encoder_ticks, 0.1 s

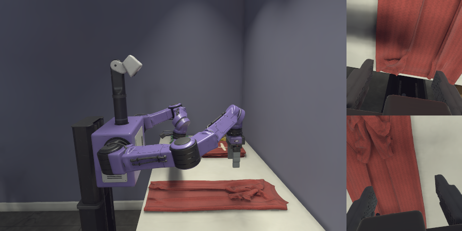R joints 100 22 96 74 -39 -127 98, 565 -82 1033, 1 0 -100, 1 -100 0, 86. L joints 103 40 89 130 -33 -109 125, 297 76 973, -17 0 -98, 0 -100 0, 86. Torso joints 706. Base. Camera 332 -1052 1456, -3 98 -21, 100 3 -3
3182,2296,3140,2891,1602,607,3158,86,3218,2506,3065,3529,1677,809,3470,86,706,0,0,2048

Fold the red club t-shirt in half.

3186,2303,3139,2906,1607,607,3167,86,3222,2506,3066,3537,1679,811,3477,86,706,44,0,2050
